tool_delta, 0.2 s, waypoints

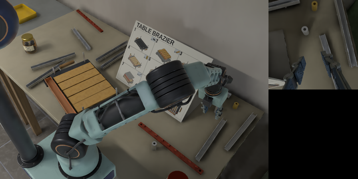R 343 867 693, 22 96 17, 76 -6 -65, 45. Base. Camera 963, 0 72 69, 100 -1 0

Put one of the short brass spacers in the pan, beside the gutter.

R547519517499504512500 B500500500
